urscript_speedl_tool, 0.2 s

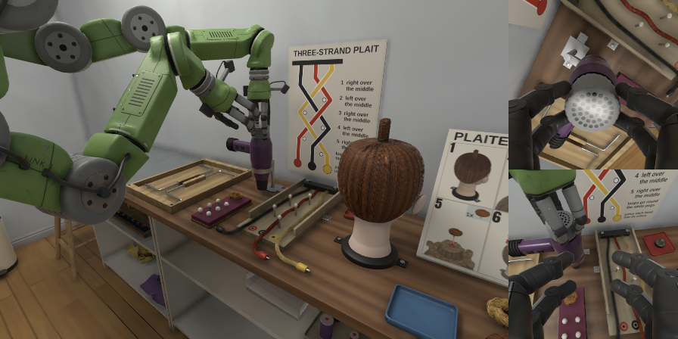R -30 138 742, 54 64 55, 71 0 -70, 40, tips 18 -28 147, 18 28 146, -18 28 147, -18 -28 147. L 13 191 877, 0 100 0, -15 0 -99, 46, tips 19 31 146, 18 -31 146, -18 -31 146, -18 31 146. Base. Camera 419, -1 35 94, 100 4 0

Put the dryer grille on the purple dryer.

speedl(in_tool([0.000, 0.000, 0.000, 0.00, 0.00, 0.00]), a=5) # right
rq_move(173) # right
set_thumb([0.000, 0.000, 0.000]) # right
set_index([0.000, 0.000, 0.000]) # right
set_middle([0.000, 0.000, 0.000]) # right
set_ring([0.000, 0.000, 0.000]) # right
speedl(in_tool([0.003, -0.001, 0.001, -0.01, 0.01, -0.14]), a=5) # left
rq_move(127) # left
set_thumb([0.003, 0.032, 0.000]) # left
set_index([0.000, -0.034, 0.000]) # left
set_middle([0.000, -0.027, 0.000]) # left
set_ring([0.000, 0.024, 0.000]) # left
set_base([0.000, 0.000, 0.00])
